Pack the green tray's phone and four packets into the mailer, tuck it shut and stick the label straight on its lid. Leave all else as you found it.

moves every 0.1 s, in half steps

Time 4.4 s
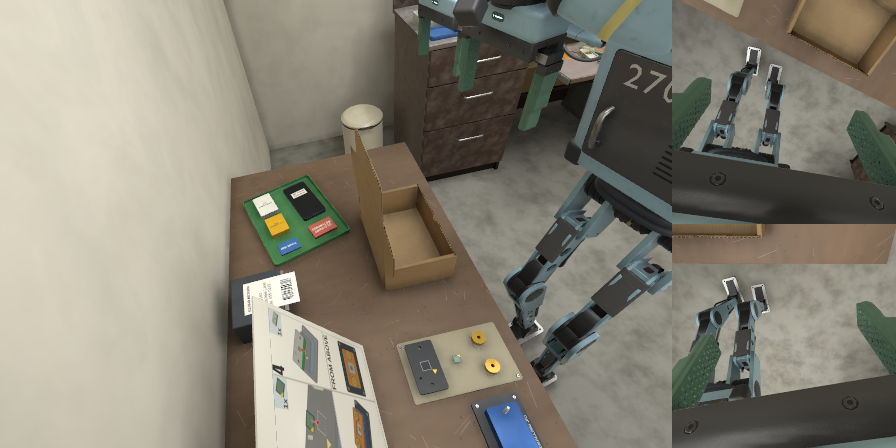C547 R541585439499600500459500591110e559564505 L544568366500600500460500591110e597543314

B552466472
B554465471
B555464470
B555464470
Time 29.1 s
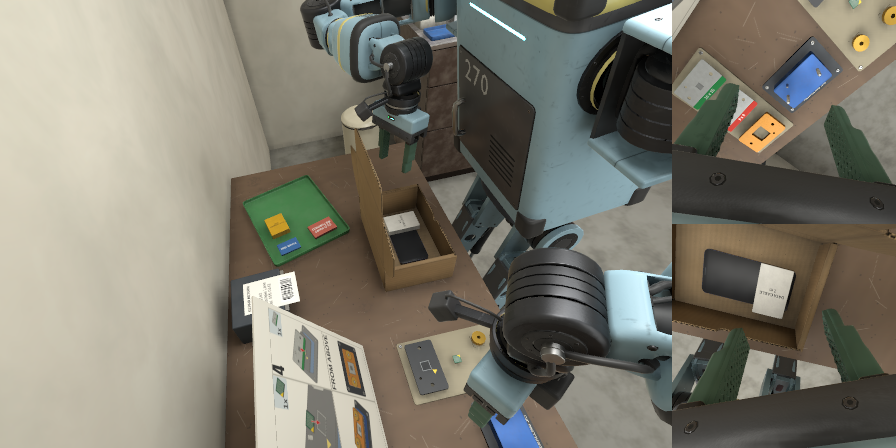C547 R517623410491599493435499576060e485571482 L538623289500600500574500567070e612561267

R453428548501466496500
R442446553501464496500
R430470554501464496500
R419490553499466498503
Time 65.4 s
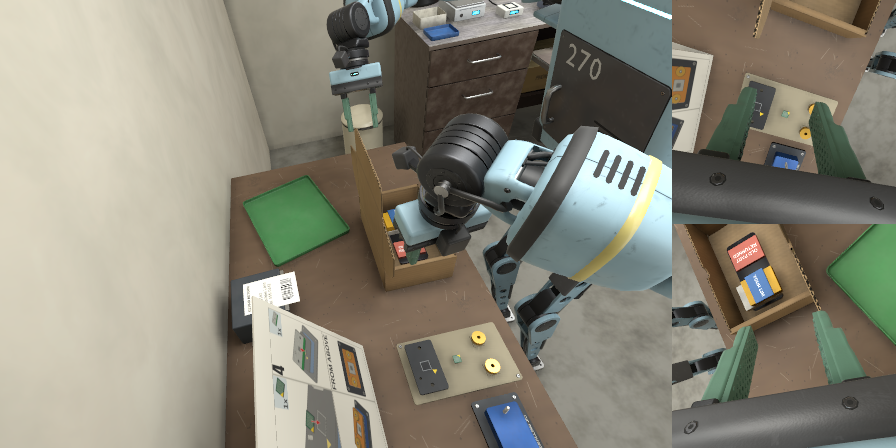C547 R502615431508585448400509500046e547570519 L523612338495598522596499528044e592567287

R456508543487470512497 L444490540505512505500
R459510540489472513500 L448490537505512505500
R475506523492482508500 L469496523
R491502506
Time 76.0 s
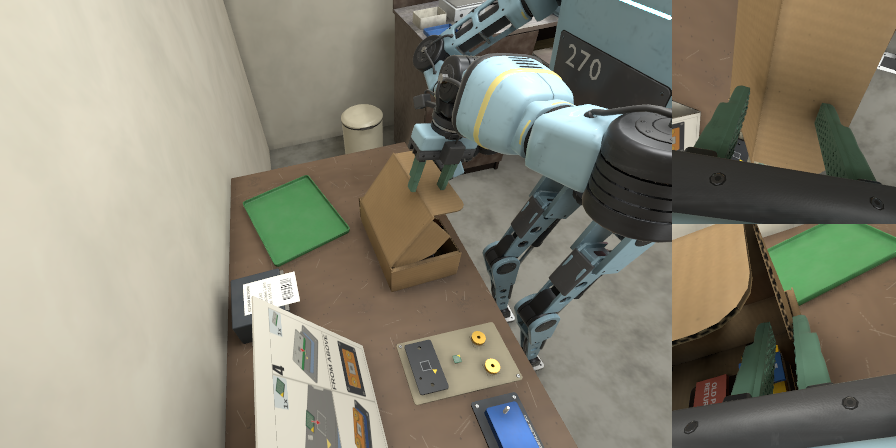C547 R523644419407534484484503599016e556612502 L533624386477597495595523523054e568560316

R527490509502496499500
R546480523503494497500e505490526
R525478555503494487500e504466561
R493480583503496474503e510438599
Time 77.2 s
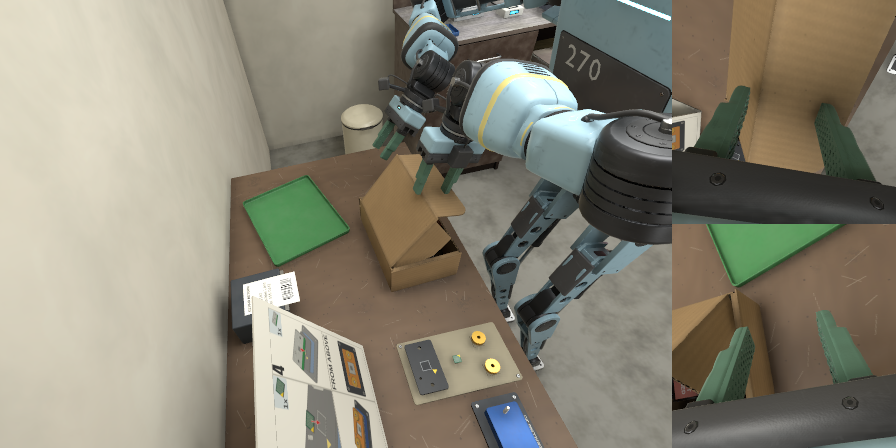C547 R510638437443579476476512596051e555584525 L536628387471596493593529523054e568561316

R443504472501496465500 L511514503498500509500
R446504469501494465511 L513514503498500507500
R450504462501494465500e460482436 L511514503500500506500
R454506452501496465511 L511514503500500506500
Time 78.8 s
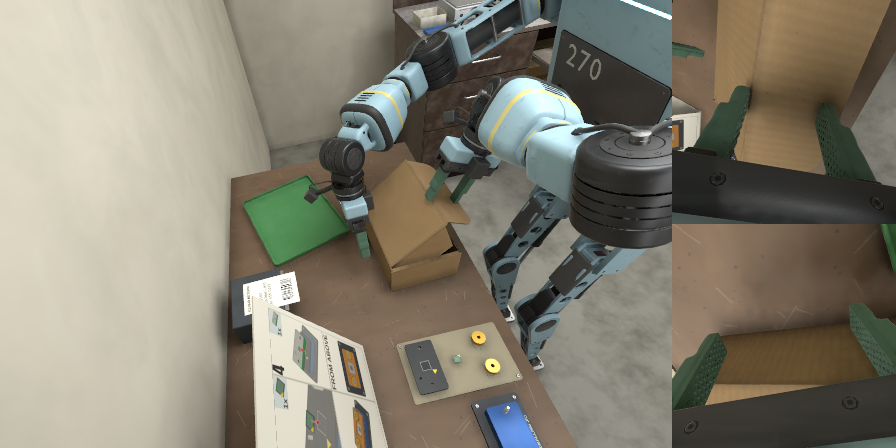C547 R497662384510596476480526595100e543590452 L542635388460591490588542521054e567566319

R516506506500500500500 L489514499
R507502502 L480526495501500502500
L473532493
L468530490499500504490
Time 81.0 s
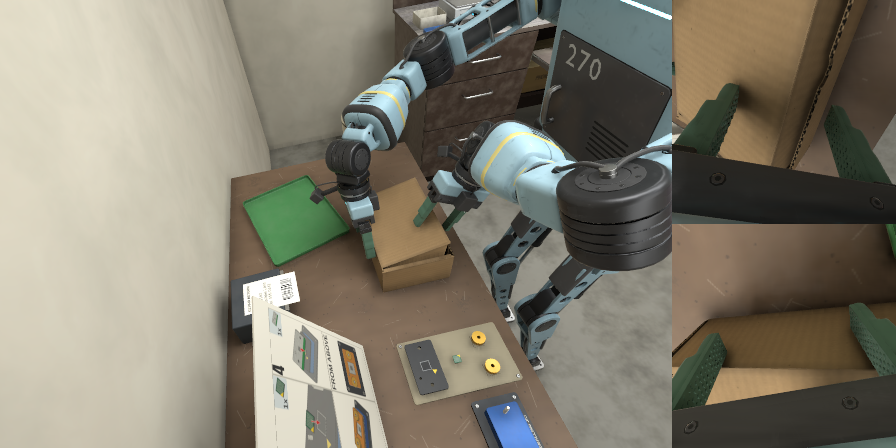C547 R500663385510596476480526595100e543591455 L538655387454589492587546518070e568577320

L509544502e499522513
L504534501
L502520499500500500503
L502506501
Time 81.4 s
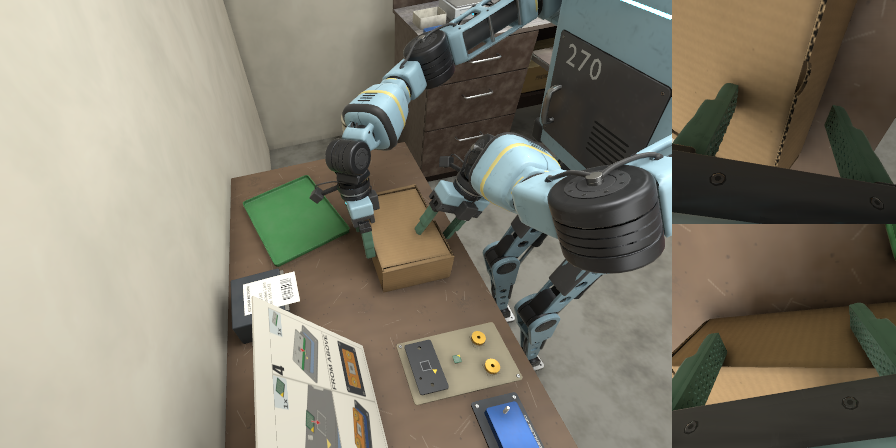C547 R500662385510596476480526595100e543591455 L539661387453588491586548517074e568581321

L500476500
L500448500
L500454500
L502484499
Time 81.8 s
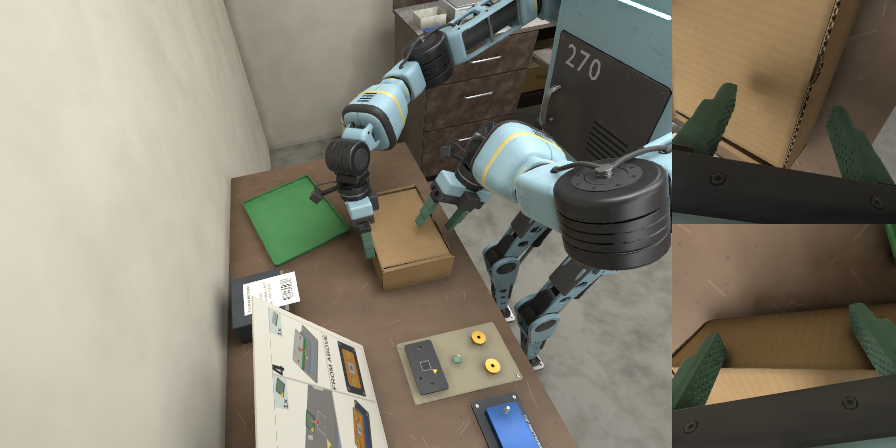C547 R499662385510596476480526595100e543591455 L540653387454588491586547517073e568577320

hold
L498500501
hold
hold
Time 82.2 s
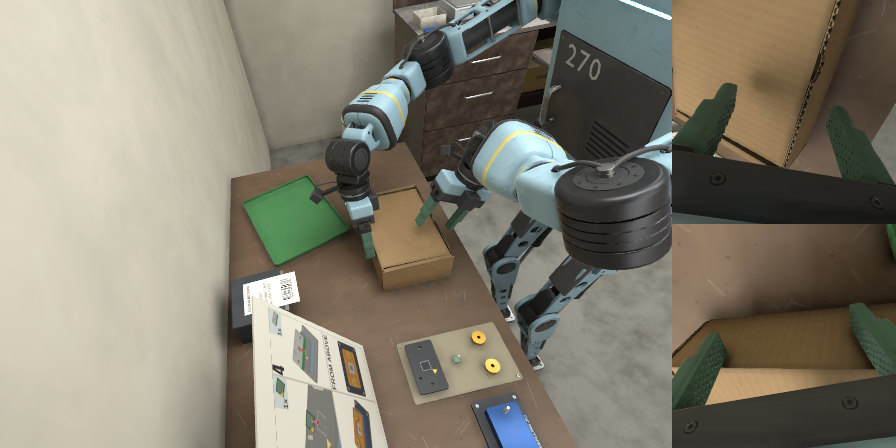C547 R499663385510596476480526595100e543591455 L539653387454588491587547517073e568576320

R494476502 L520480474
R488452503500500500496 L528462449
R489444505 L486458450e519456454
R493456514500500500485 L436466461
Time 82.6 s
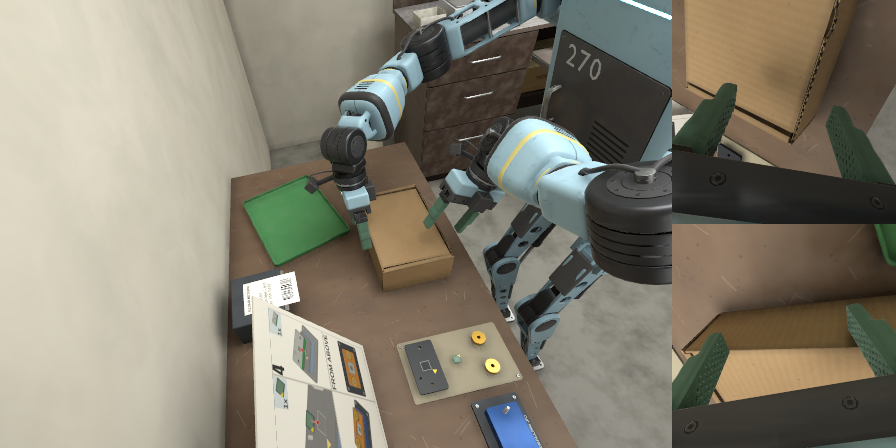C547 R498654386510596476480526595096e541587457 L541647379454588491587547517073e571571312

R495462526 L409472469499500502500
R498468538500500500484 L403476470497500505497
R506476544 L400480469496500516500e497486503
R512484551499500502481 L400484467494498524493e496494507
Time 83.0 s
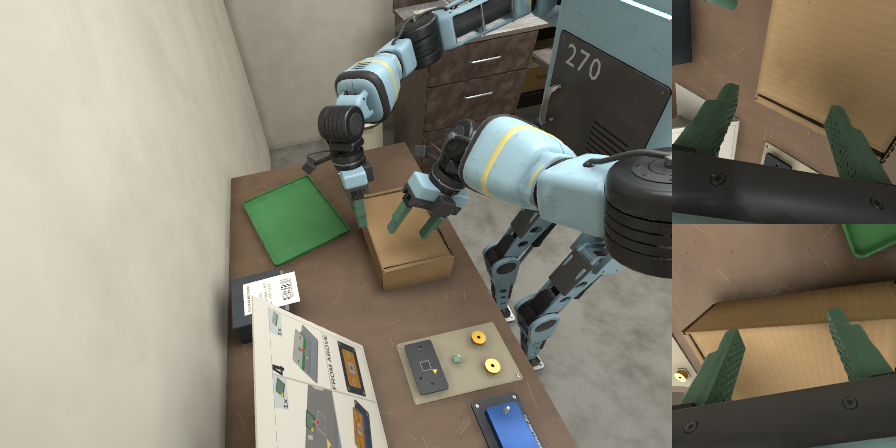C547 R497647393509596475480526594068e538585468 L519641372449585489584552517070e572566310

R515492556 L400494469493498527500e494508510
R515494556500500500480 L399500469493500529494e493516514
R515496556500500500500 L400512469495500528500e492524517
R513494555501502502480e505492565 L400516469495498528496
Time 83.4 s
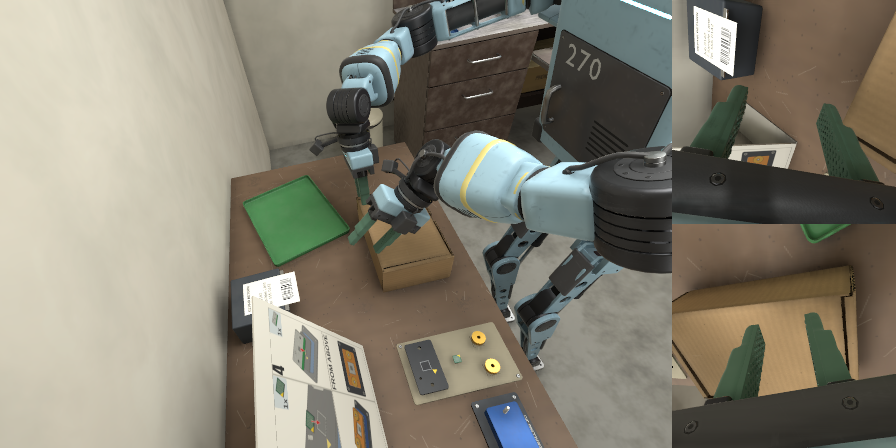C547 R501645406507596475480526594034e538584484 L497641365433573485571569515057e570569313

R513496557e507492562 L405524470495498528500
R513494557498500501480e510494559 L407526471493500529500
R515496556 L409532469493500529500
R514496550501500502500 L416530471495498528500
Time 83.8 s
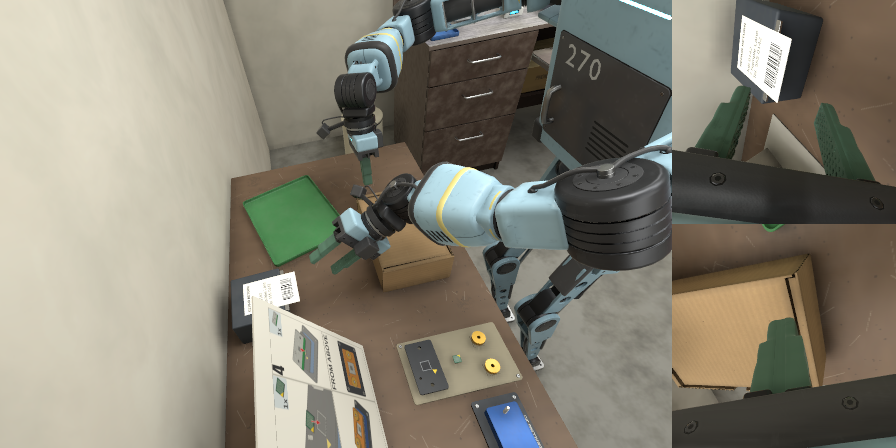C547 R504644418506596474480527594000e541583498 L475647358420556481555583512053e568578321

R508500531 L450522484498500517500
R503500510
L500500500
hold
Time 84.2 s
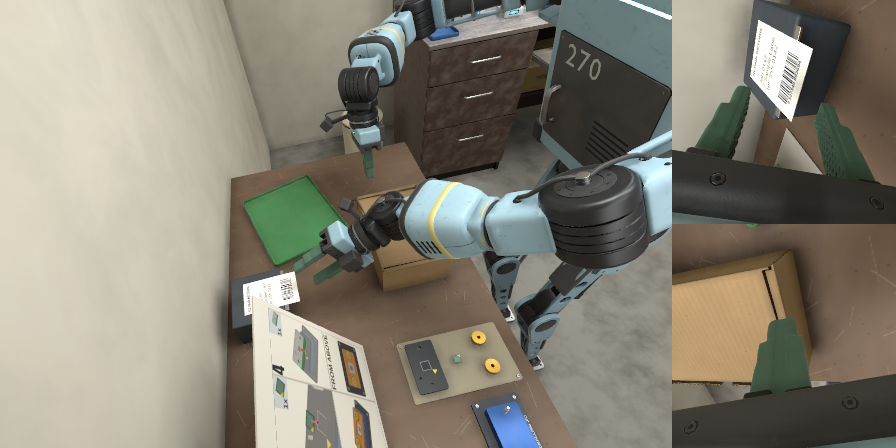C547 R505644422505597474480526595000e542583502 L469649356416550481549586511053e568583325

hold
R501500502
L499500502
hold
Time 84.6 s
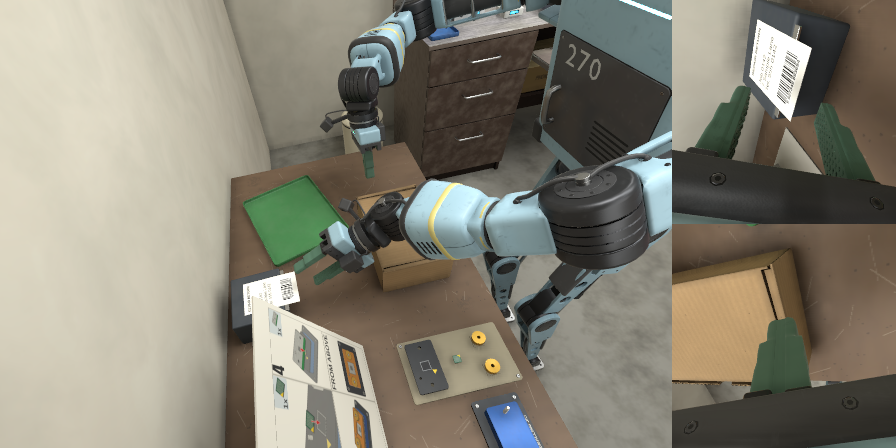C547 R505644422505597475480526595000e542583502 L469649356416550481549586511053e568583325

L499502502
hold
hold
hold
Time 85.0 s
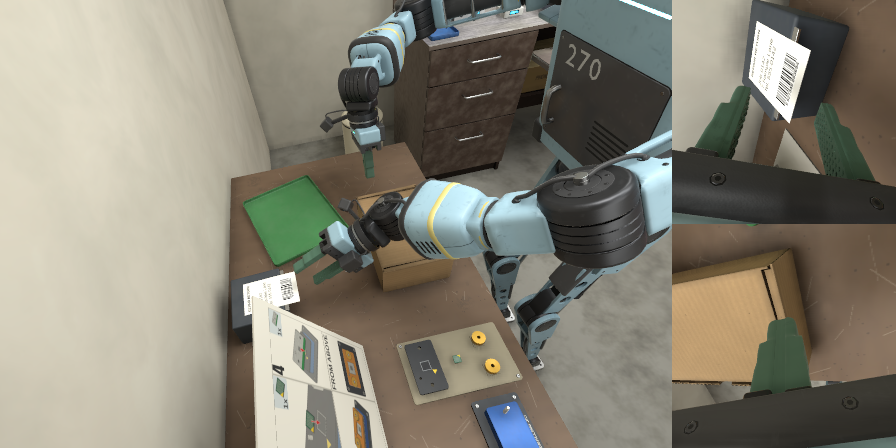C547 R505644422505597475480526595000e542583502 L469650356416550481549586511053e568583325

L482508496
L463520493
L457526493
L461522494
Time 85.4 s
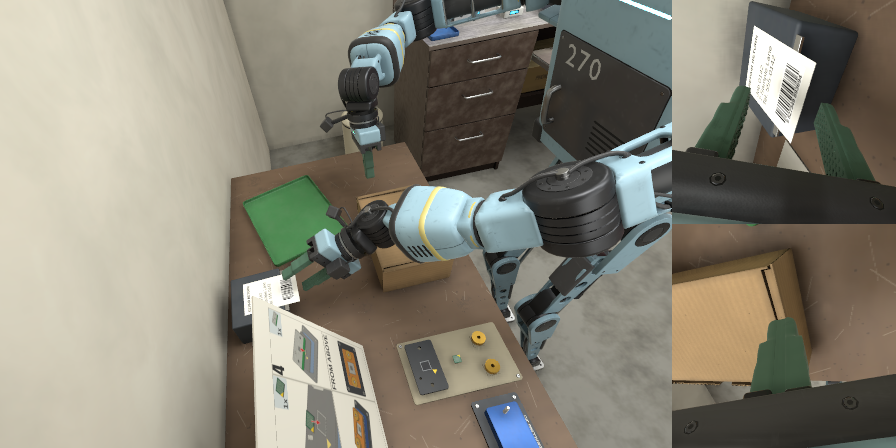C547 R505644422505597475480526595000e542583502 L461654355416550481549586511053e567587332

L476512496
hold
hold
L501500498500500500460
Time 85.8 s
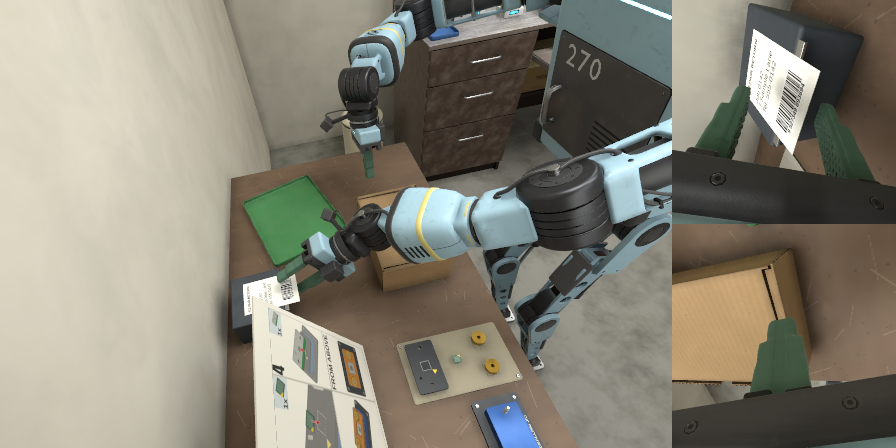C547 R505644422505597475480526595000e542583502 L459655355416550481549586511052e566589336

L499500498500500500460
L500500500500500500460
L501500502500500500470
hold
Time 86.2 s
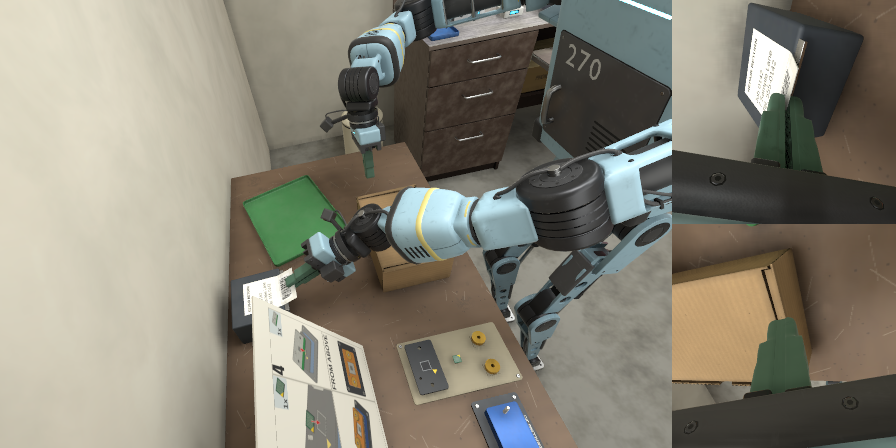C547 R505644422505597475480526595000e542583502 L459654355415550481549587511001e566589336

hold
hold
hold
hold
L502474501499500498500
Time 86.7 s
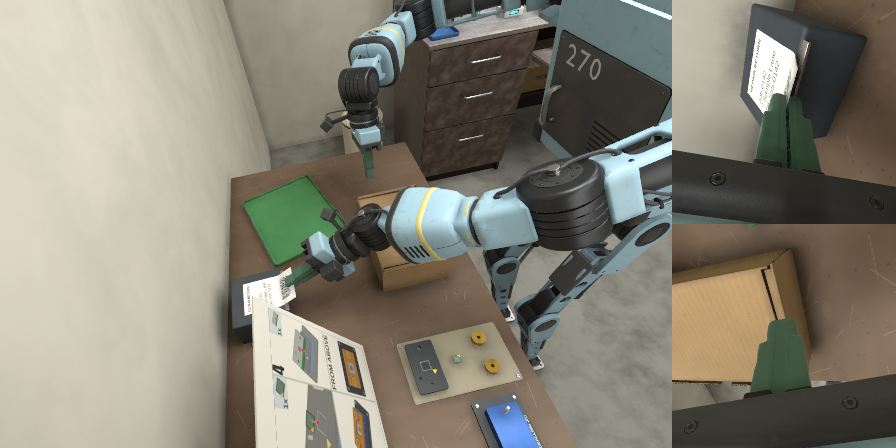C547 R505644422505597475480526595000e542583502 L459654355415550481548587511000e566589336

L507442504e493450465
L530428519e495436452
L556436530
L571452541500500500500
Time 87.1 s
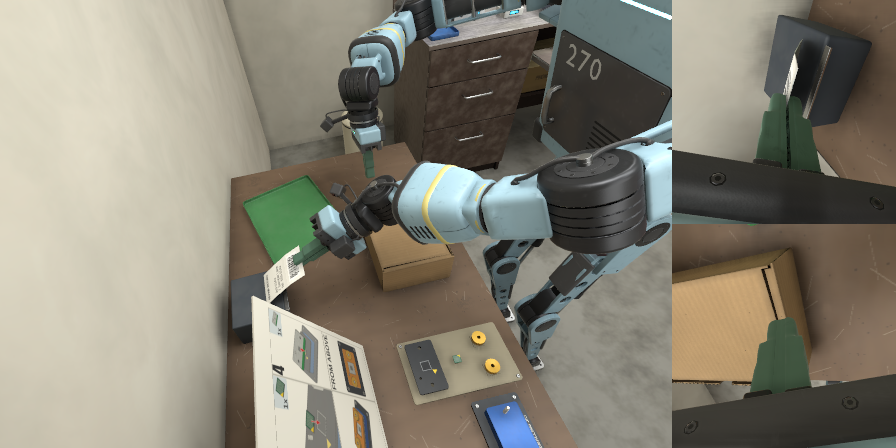C547 R505644422505597475480526595000e542583502 L468640359416550481549587511000e566578326

L580466549501500502500
L587482553499500502500e507486479
R500500500 L591490554499500504500e504494491
L591496554500500506500e501502498
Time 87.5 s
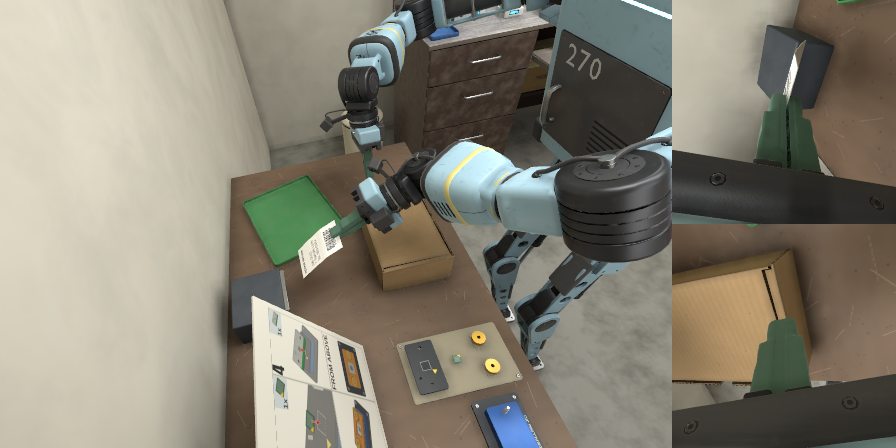C547 R505644422505597475480526595000e542583502 L487636371414548481546588511000e567574321

L591502554499500504500e498512507
L590500556497502505500e495514514
L590500556498502507500e496516522
L592500556e494522531
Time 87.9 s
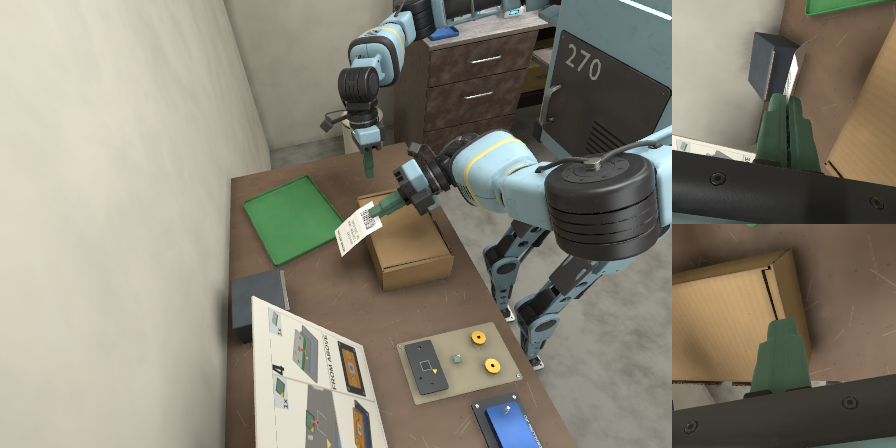C547 R505643422505597475480526595000e542583502 L507635383412544482543590509000e567577323

L592500556499500504500e493526537
L592502556499500504500e493530543
L586500551499500504500e494528547
L552500532499500504500
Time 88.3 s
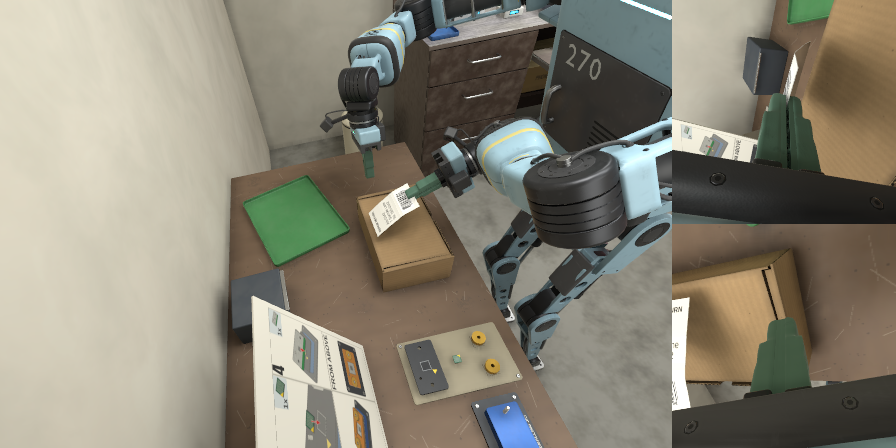C547 R505644422505597475480526595000e542583502 L526635394411541482540591508000e565583332

hold
L500502500
hold
L500500500
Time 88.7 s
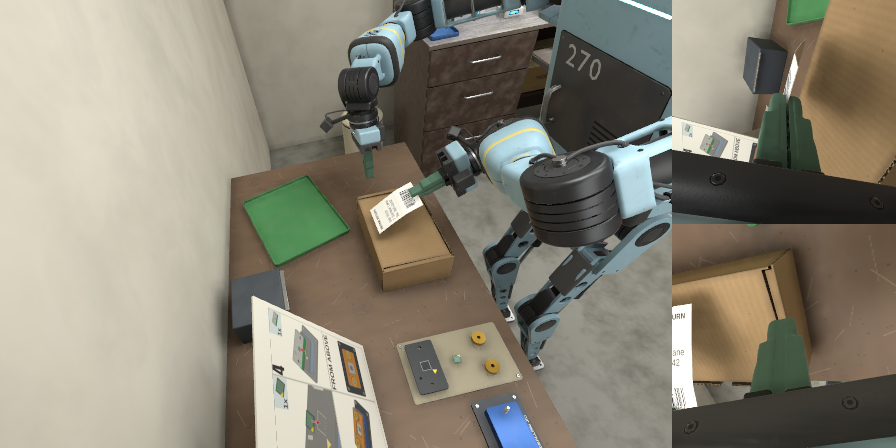C547 R505644422505597475480526595000e542583502 L527635394410541482540591508000e565584334

hold
hold
hold
L499498498
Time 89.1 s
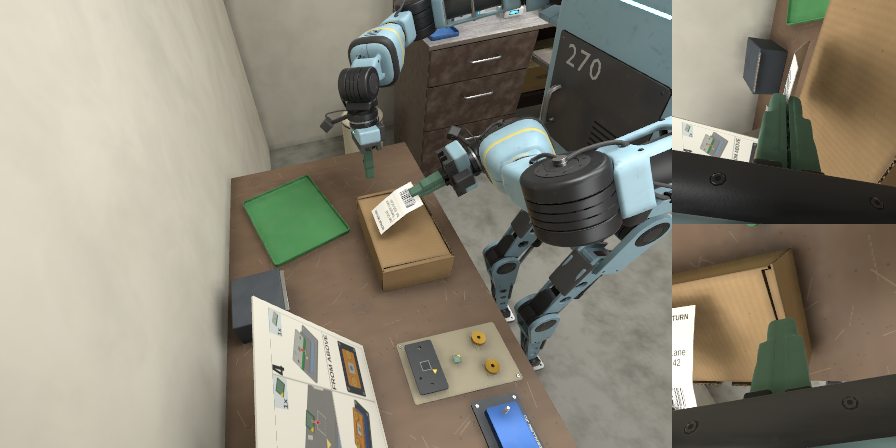C547 R505644422505597475480526595000e542583502 L527635394410541482540591508000e565584333

hold
L500500500
hold
R504498478 L502508501
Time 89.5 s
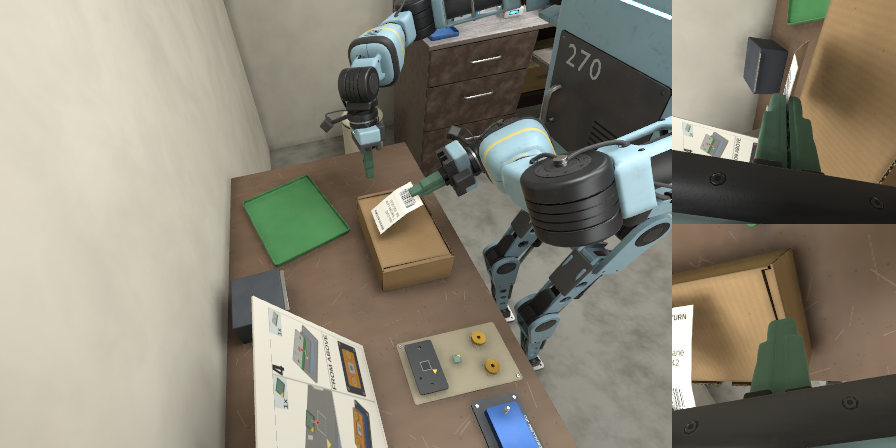C547 R505644422505597475480526595000e542583502 L527635394410541482540591508000e565584333

R512494439 L502520501
R518494412500498500500 L502528499
R518496412e486500431 L504530499
R516500423e489498437 L508530500
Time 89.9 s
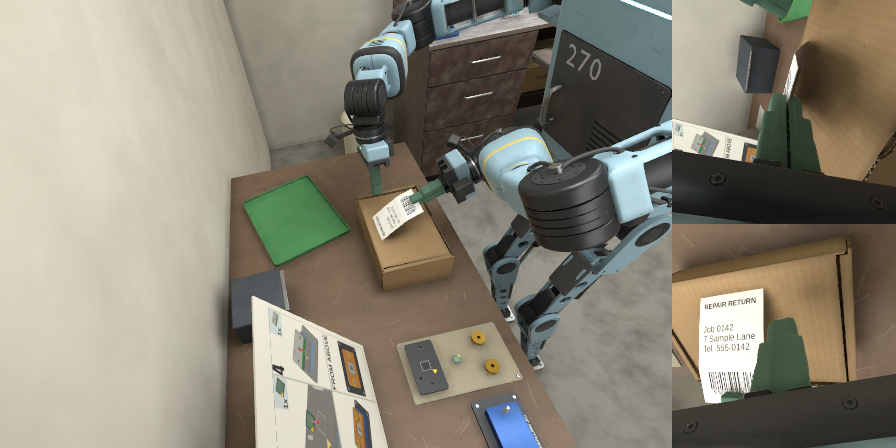C547 R508643404506597475480526594000e539583489 L528641394410541482540591509000e566587334

R513504434e493502444 L511528503499502498500
R513510441e497506449 L512528505501502496500
R512512443 L511530503502500491500
R510518454 L509532502503500487500
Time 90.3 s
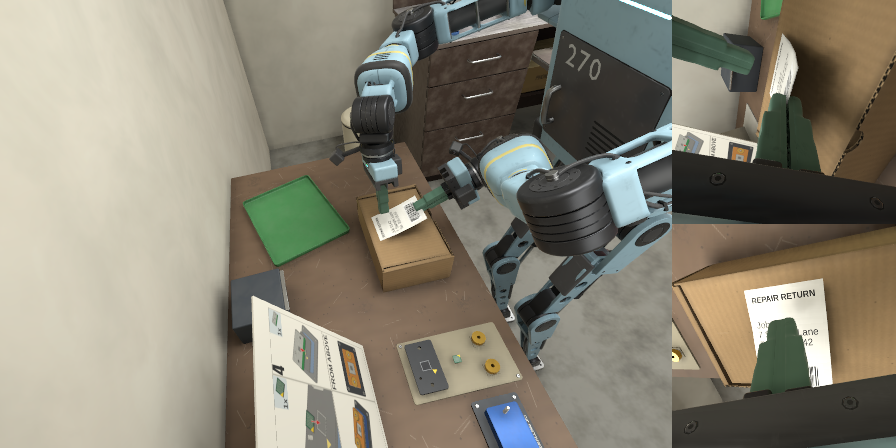C547 R511645391506597475480526594000e538584477 L530648395412545482544589509000e567591335

R509528471 L508532500504500484500
R503526487 L506526500503500487500
R499514496
hold
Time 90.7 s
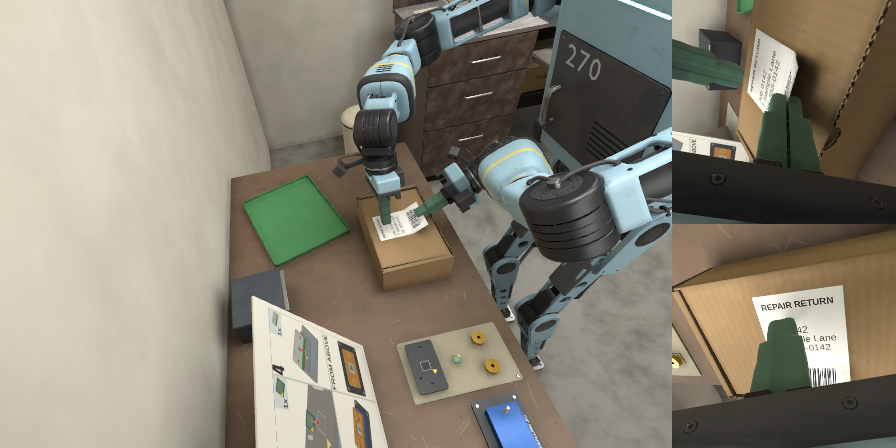C547 R512649388505597475480526594000e539587473 L531652395416551483550586510000e568593334

hold
hold
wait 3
R499500502
hold
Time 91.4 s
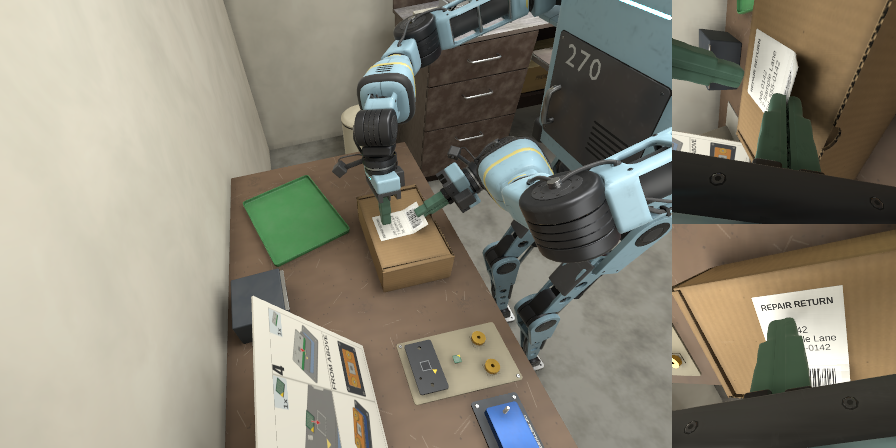C547 R512649388505597475480526594000e539587473 L531652395416551483550586510000e568593334

R500500500
hold
R500502500
R500512500
R500524500
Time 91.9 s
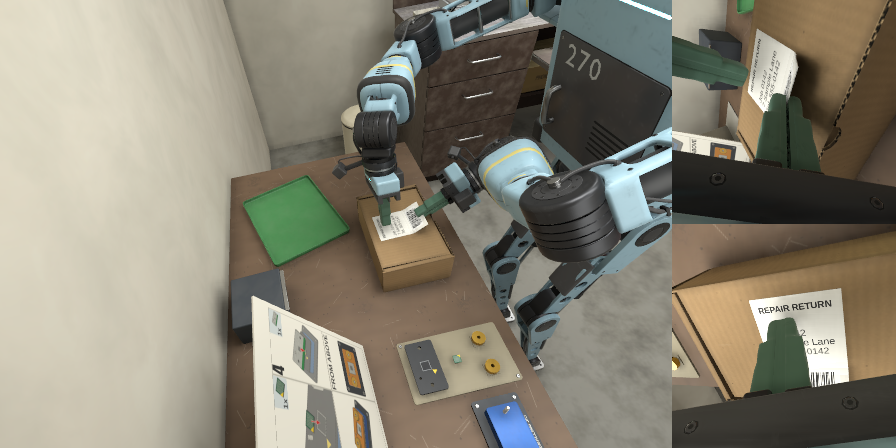C547 R512651388506597475480526594000e539588473 L531652395416551483550586510000e568593334

R500528500
R500526500
R500516500
R500510500
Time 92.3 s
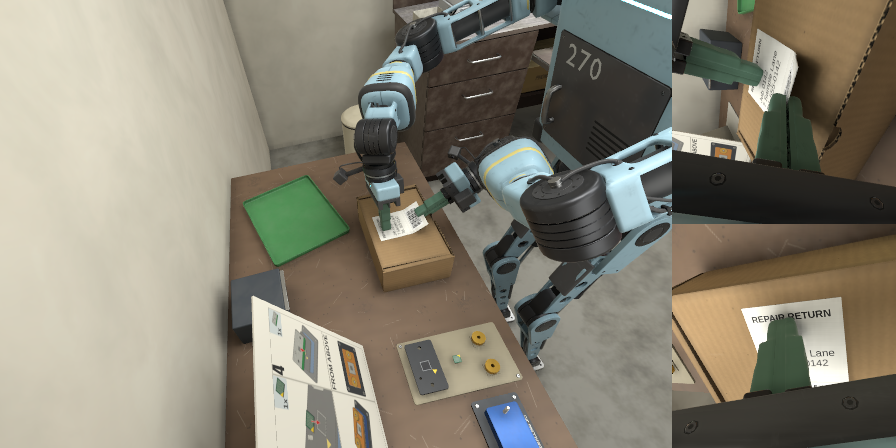C547 R512654388505597474480526594000e540590472 L531652395416551483550586510000e568593334

hold
hold
L501498502500500500510
L501496502500500500514
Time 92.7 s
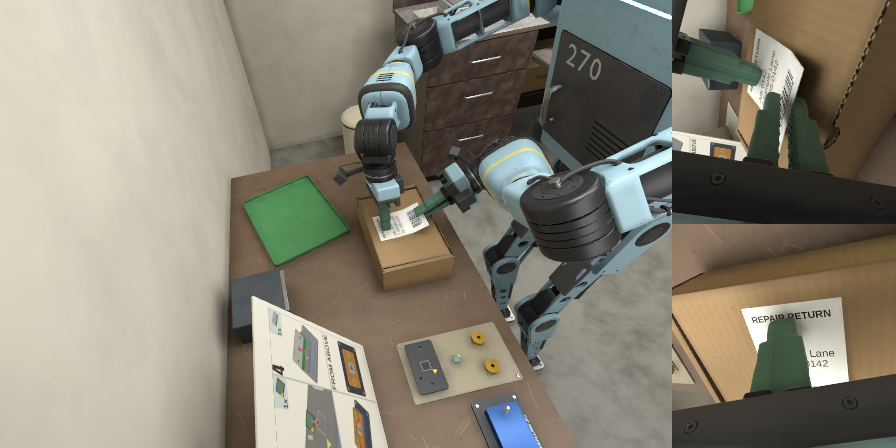C547 R512655388505597474480526594000e540590472 L531652395416551483550586510014e568593334

hold
L502494499
L521484503e497492503
L538474504499500498500e495492505
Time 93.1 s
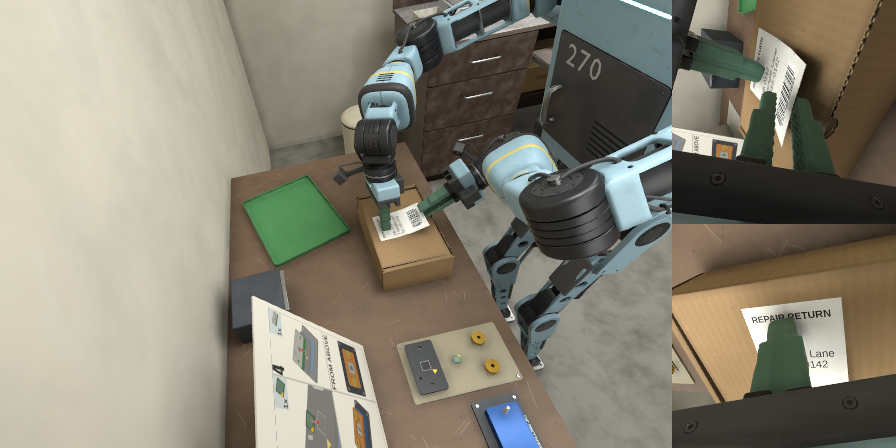C547 R512655388505597474480526594000e540590472 L535649396416552483550586510014e568592334

R501500502 L538476496500500494500e498492492
R501492502 L531484483501500489500
R500484500 L525486477503500487500
R504480499 L525488477503500487500
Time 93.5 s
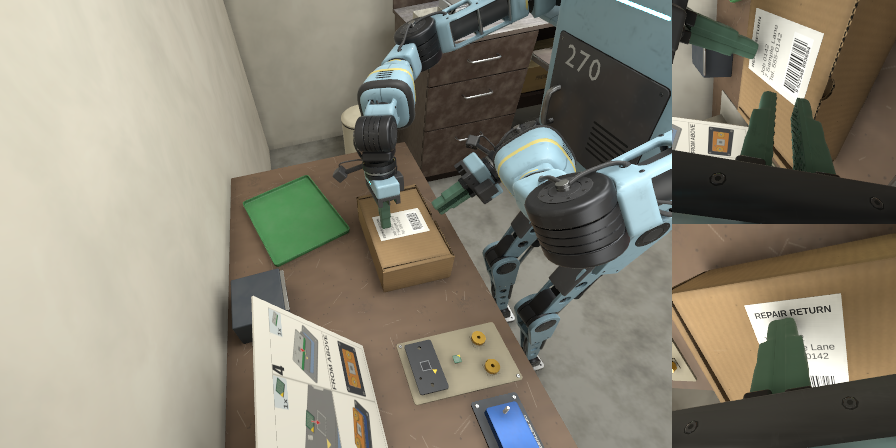C547 R512652388505597475480526594000e539589472 L542645392421559484557581511014e568590330

R519488503 L520492466503498487500
R533498508e499496521 L511496456503498487500
R542502509e500498525 L506496453503500487500
R539504508e502502522 L506496453503500487504
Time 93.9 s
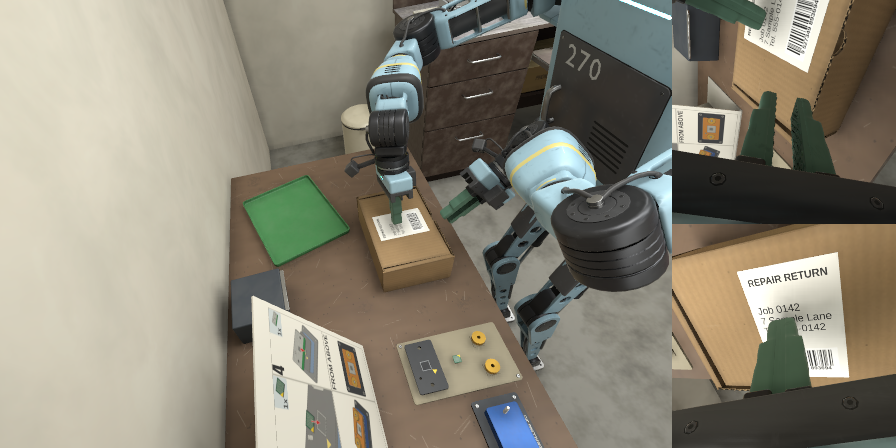C547 R519651390505597474480526594000e539588476 L544644383427567485565575513014e571587319

R524520506 L504498447503500489500
R507534502 L501496444502500491505e525470439
R502524499 L501496442502500491500e527468441
L501496442502500491504e533470439
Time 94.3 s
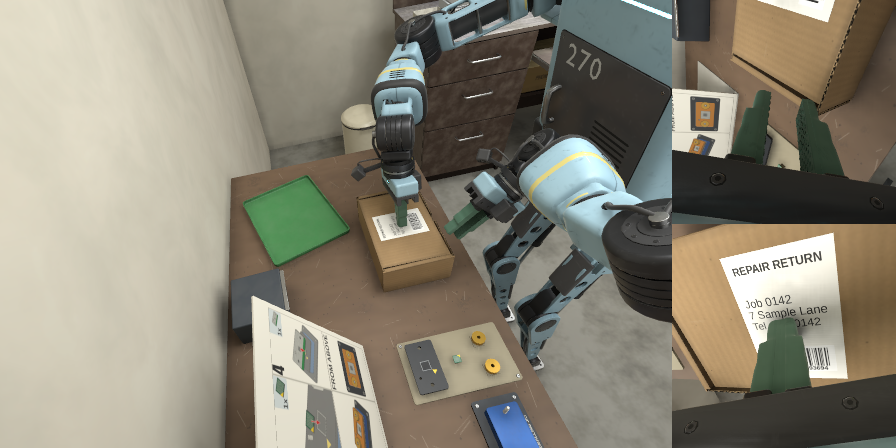C547 R521655390505597474480526594000e540590477 L545643370432572486570569514027e576580306

L500498440501500489500e538472440
L498494440502500491505e541470443
R500492500 L498494440502500491500
R506476500 L499494442502500491504
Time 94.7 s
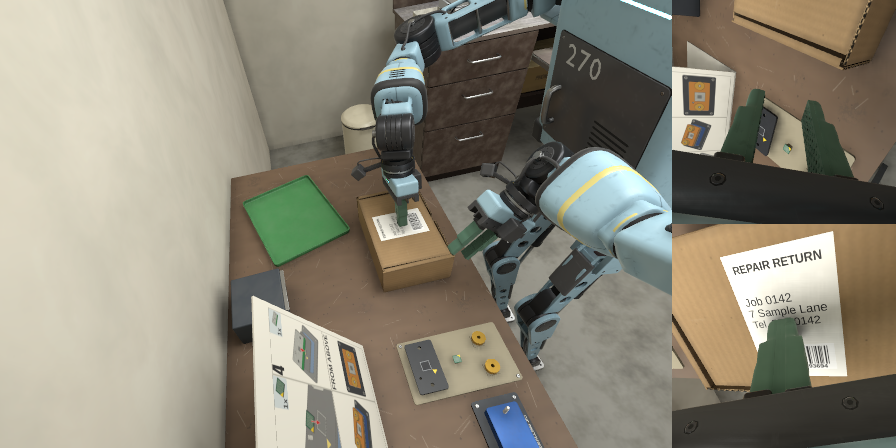C547 R521654390505597475480526594000e540590478 L545642357437577487575564515036e586574293

R535478507 L499494442502500491500
R564494514 L501494442502500491505
R549520512 L503496441502500491500
R515532502 L502496446502500491500e547474467
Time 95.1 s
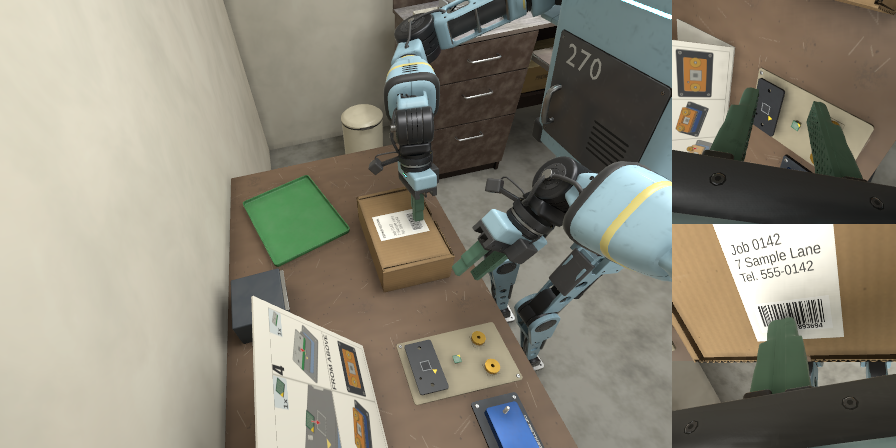C547 R530654392505597475480526594000e540591482 L545641344442581489579559516040e597569283

R502524499 L499498467
R500510500
hold
hold
L498500499
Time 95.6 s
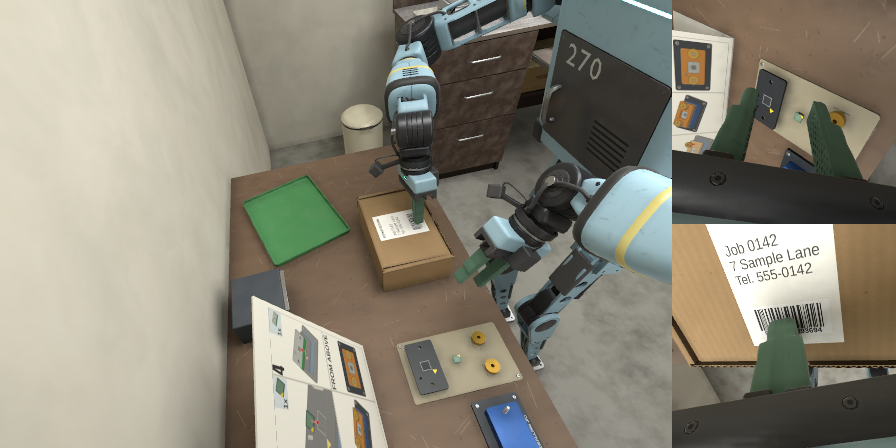C547 R530655392505597474480526594000e541592482 L545641342444582489580558516040e601567281

hold
R500490500
R499456502e491472506
R489428522500500500512e489458528 L500498500
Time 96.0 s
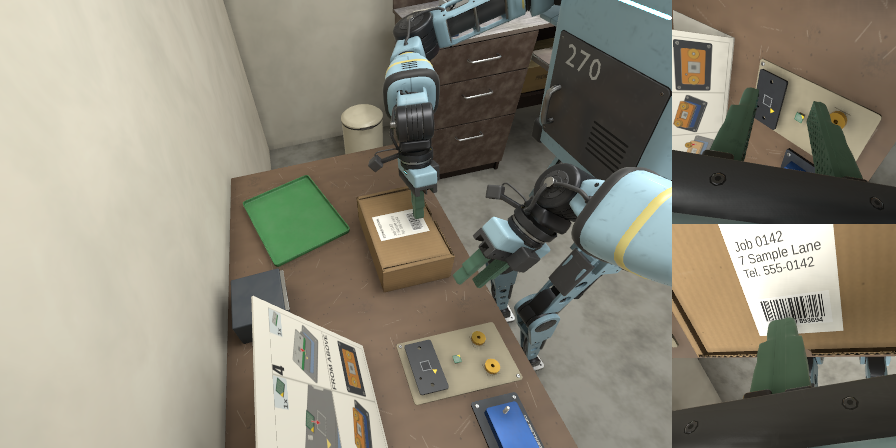C547 R530649393505597475480526594000e540589482 L545641342443582489580558516040e601567281

R480430557e495460557
R475444583499500498525e502466578
R468446589
R468446589500500500513
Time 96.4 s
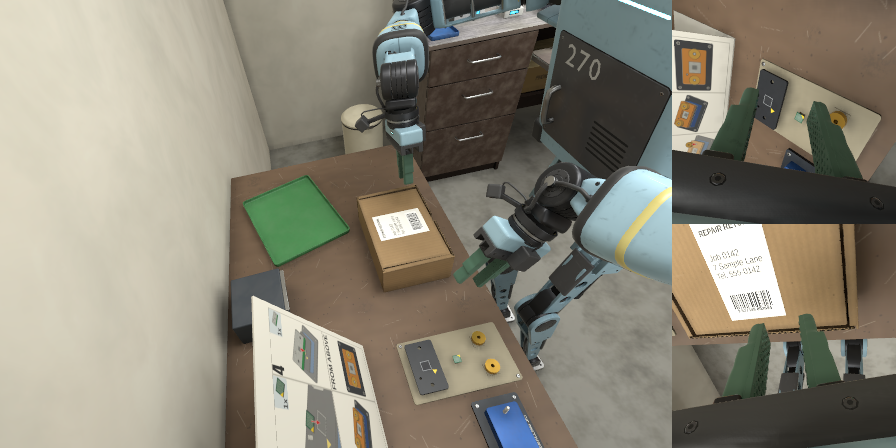C547 R524636411505596474480526594032e540581498 L545641342443582489580558516040e601567280

R471448591
R471448591502500499512
R470448589
R477460568
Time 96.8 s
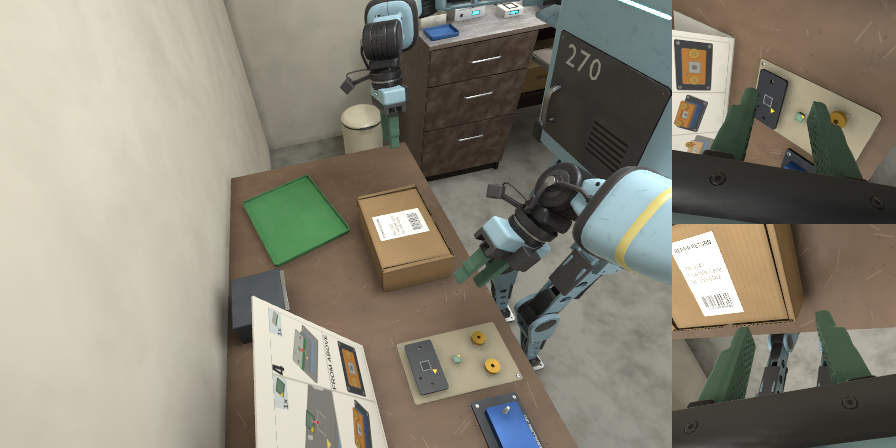C547 R517624431505597474480526594050e545575514 L545641342443582489580558516040e601567281

R490482532499498498500
R497498505
hold
hold
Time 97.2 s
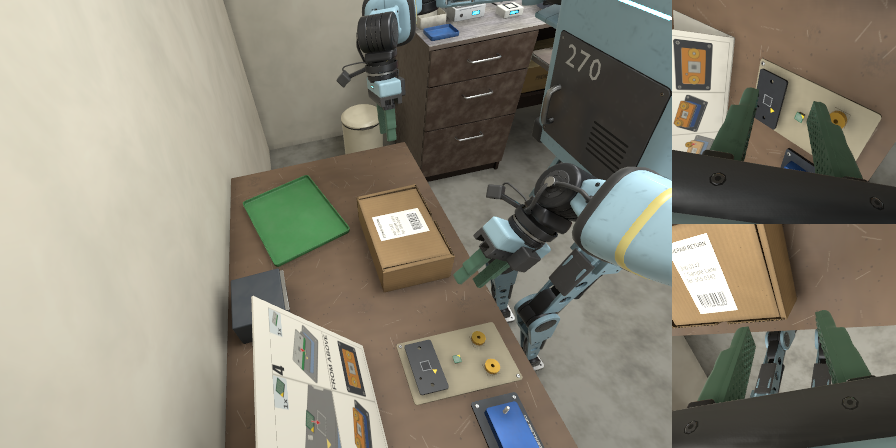C547 R517623433506596474479526594050e546574517 L545641342443582489580558516040e601567281

hold
hold
hold
hold
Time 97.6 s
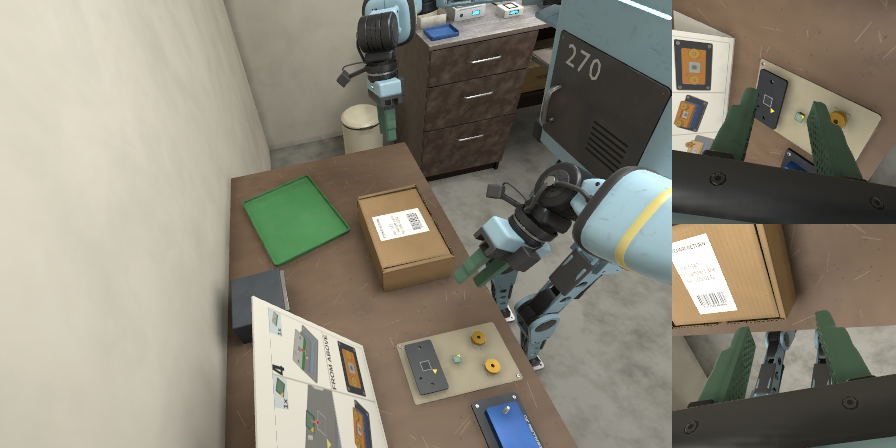C547 R517623433506596474479526594050e546574517 L545641342443582489580558516040e601567281

hold
hold
hold
hold
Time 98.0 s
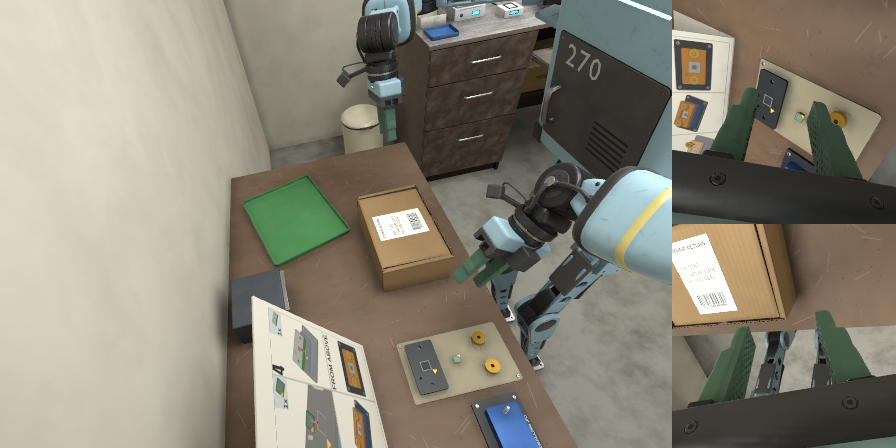C547 R517623433506596474479526594050e546574517 L545641342443582489580558516040e601567281

done
